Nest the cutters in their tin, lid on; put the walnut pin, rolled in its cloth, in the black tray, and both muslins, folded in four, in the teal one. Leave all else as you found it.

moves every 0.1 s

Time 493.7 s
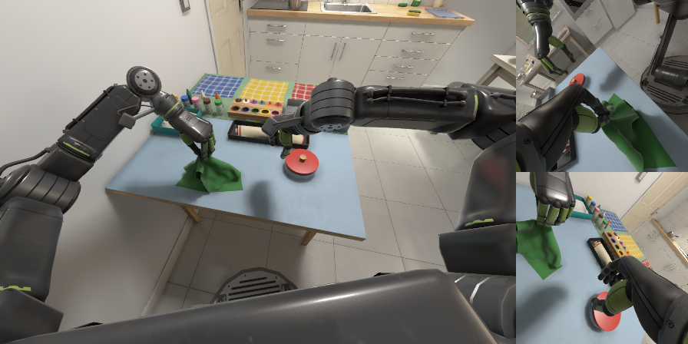C552 R517589340497600505460495591038t515520624i521574626m504573625r488574621l472576609e605543306 L459599342500600500403500523000t516459625i522447626m508450626r488453622l472452609e401571290

L497484502500491500500e494490498
L496487502500488500500
L496490503500487500500
L496491503500487500500
L496492503500487500500
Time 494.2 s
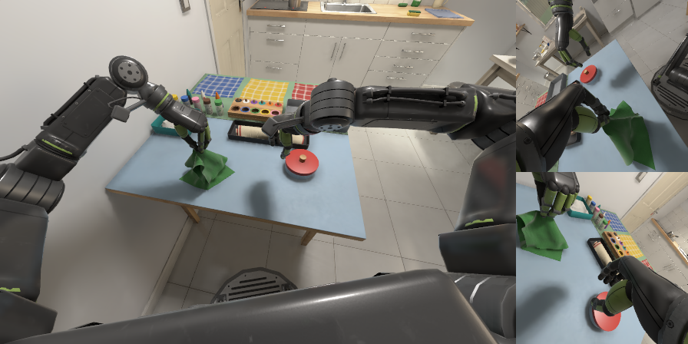C552 R517589340497600505460495591038t515520624i521574626m504573625r488574621l472576609e605543306 L457594344500600500400500503000t516459625i522447626m508450626r488453622l472452609e397568288

L496492503500487500500
L496492503501487500500
L496493503501487500500
L496495502501487500500
L496497502501487500500
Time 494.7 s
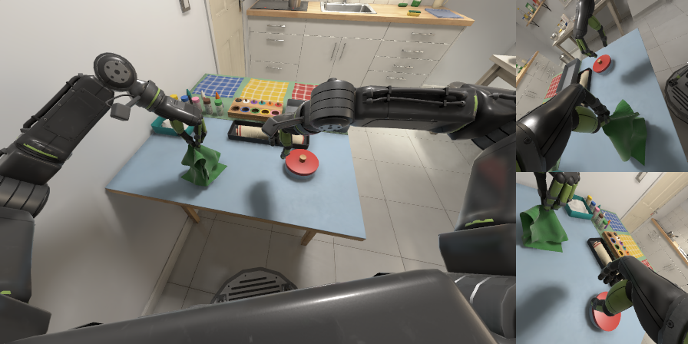C552 R517589340497600505460495591038t515520624i521574626m504573625r488574621l472576609e605543306 L455590346500600501403500476000t516459625i522447626m508451626r488453622l472452609e393567285

L496498502501488500500
L496498503501488501500
L496498503501487501500
L496498502501487500500
L496498502501487500500
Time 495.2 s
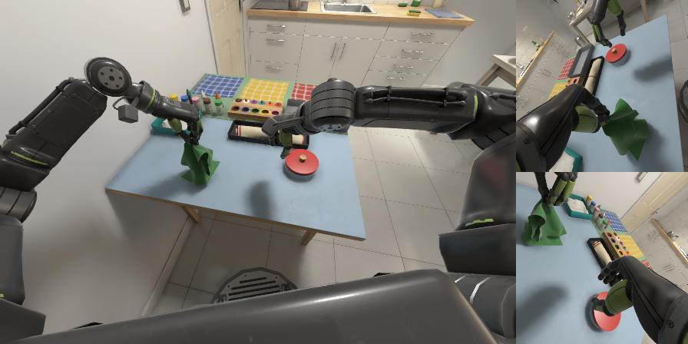C552 R517589340497600505460495591038t515520624i521574626m504573625r488574621l472576609e605543306 L452590348499600502412500453000t517459625i522447627m508451626r488453622l472452609e390567281

L496498503501487500500
L496498503501487501500e495495496
L496498502501487501500
L496498502501487500500
L496497503502487500500
